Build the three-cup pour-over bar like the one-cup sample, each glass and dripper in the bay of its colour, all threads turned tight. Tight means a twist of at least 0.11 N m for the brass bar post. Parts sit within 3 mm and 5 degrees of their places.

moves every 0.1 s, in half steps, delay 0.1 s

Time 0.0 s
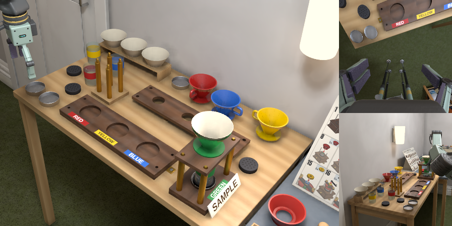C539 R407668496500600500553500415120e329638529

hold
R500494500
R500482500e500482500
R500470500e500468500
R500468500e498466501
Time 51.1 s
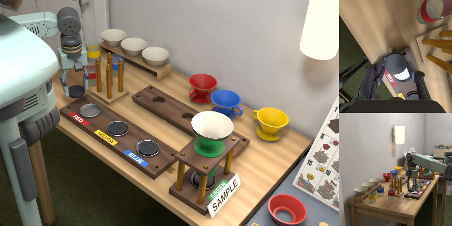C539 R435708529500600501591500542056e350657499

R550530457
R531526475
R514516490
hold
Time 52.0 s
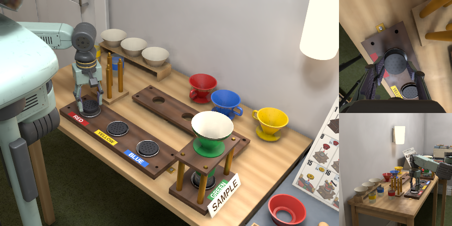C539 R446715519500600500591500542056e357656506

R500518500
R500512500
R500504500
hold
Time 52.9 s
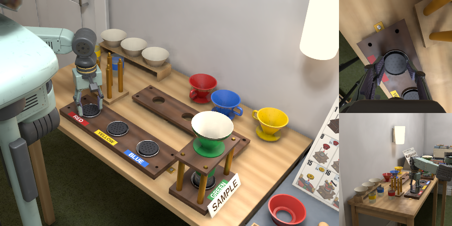C539 R446719519500600500591500542061e357658507

hold
hold
R500492500
R500480500
R503458503500498500500
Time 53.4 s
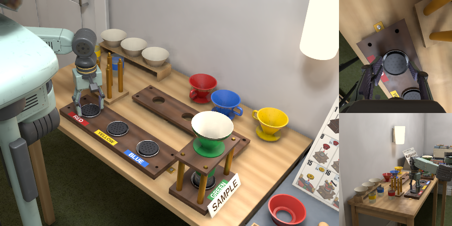C539 R446718519500600500591500542066e357658507

R505432509500494500500
R510414520500488500461
R517408533500480500500
R524404543500474500500
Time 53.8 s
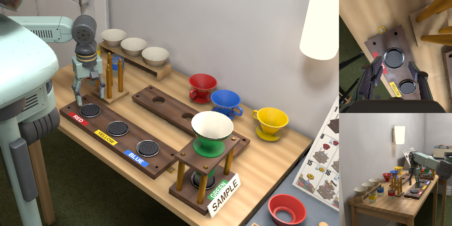C539 R447706520500600501589500546066e358652506

R528406548498472501500
R529414552498470501500
R530428558500466500500e546466525
R533444559502464499500e546484531
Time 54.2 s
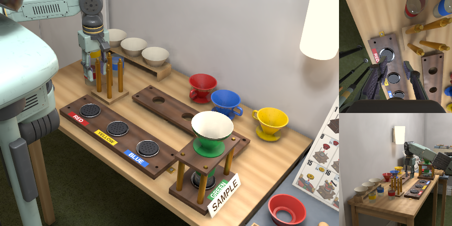C539 R452687530500600500579500562037e366641509

R532466558502466499500
R526480549500470500500
R518488535500478500500
R509494518502488499500
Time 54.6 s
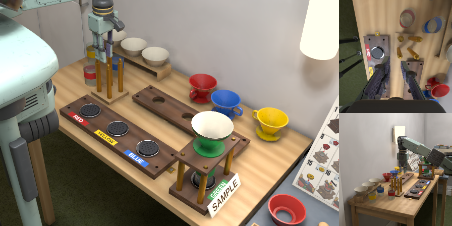C539 R459679541500600499562500579027e375638514

hold
R501500502
hold
hold
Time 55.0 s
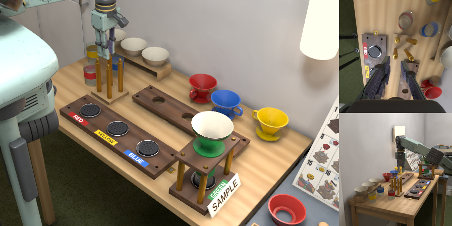C539 R460678543500600500557500582027e376637515

R500516500
R501532502
R501556502
R500570500
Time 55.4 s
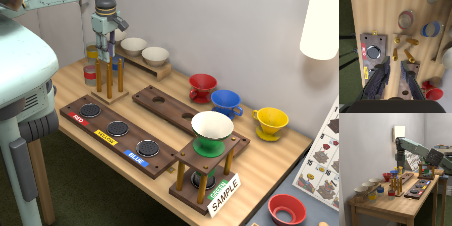C539 R460682544500600500557500582027e376638515

R500566500
R500544500
R500520500
hold
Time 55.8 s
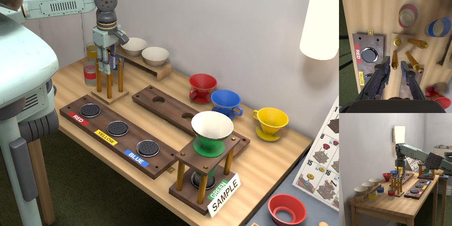C539 R460694544500600500558500582027e374643517

hold
R500500500500500500481
hold
hold
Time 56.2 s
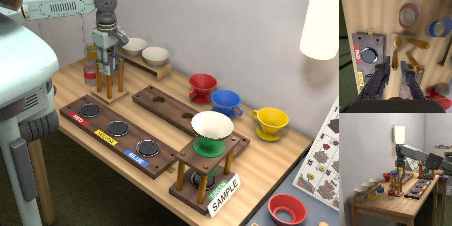C539 R460694544500600500557500582024e374644517

hold
hold
hold
hold
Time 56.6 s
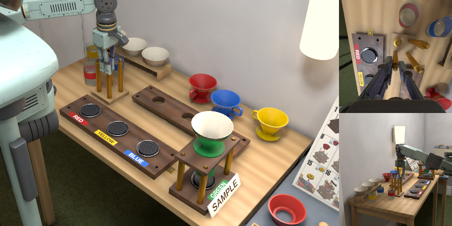C539 R460694544500600500557500582017e374644517

hold
R500484500
R501468498
R507452488500494500500
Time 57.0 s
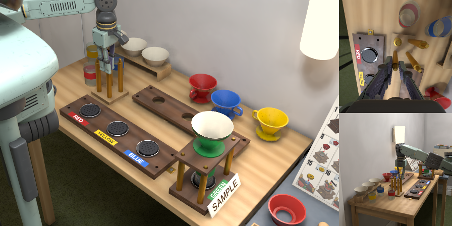C539 R460692544500600500557500582016e374643517

R514444475500490500500
R525452454500480500500
R535472432500472500500e521486507
R544488418500464500500e526494513
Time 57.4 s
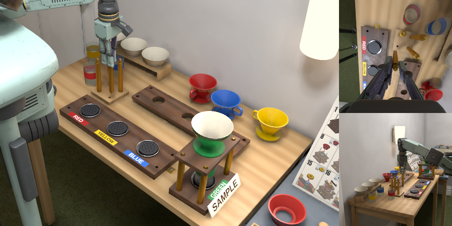C539 R463683537500600501549499587016e376637515

R547494413498462501500e533502522
R548496410498460501500e538492519
R548496410498462499500e544498523
R546496411499462498500e553504527
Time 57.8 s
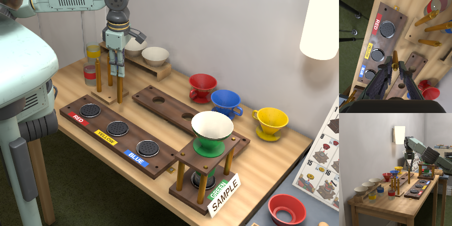C539 R472681521500600500527500596016e383636519

R546496409500460500500e559502527
R546498411498460501500e569498527
R548496410498460501500e578498526
R549496412499462498500e581496522
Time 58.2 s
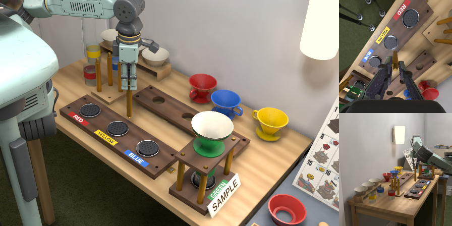C539 R483681500500600500496500600016e395636524

R548496410499460498500e590500519
R548496410499460498500e598502517
R547498413498460501500e602500509
R546496411498462501500e611506505
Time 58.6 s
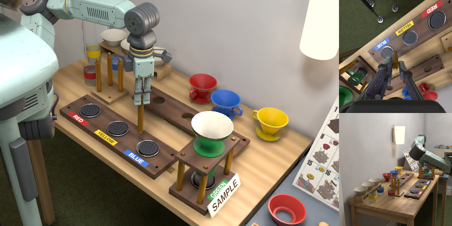C539 R493680482500600501469499595016e414635528

R546496411500462500500e609500495
R545496413499462498500e606500487
R541496422499464498500e599504483
R532496442498474499500e580516489
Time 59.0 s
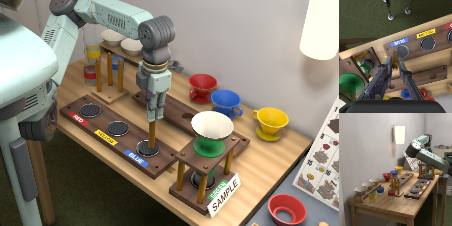C539 R501679466499600501447499585016e437634527

R521498463498482501500e549506489
R510500483e519498493
Re505498496
hold
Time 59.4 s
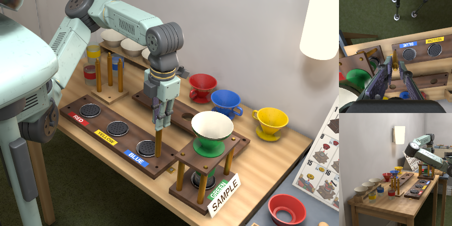C539 R506679457499600500436500577016e448636524

hold
hold
hold
R498510501
R499522502
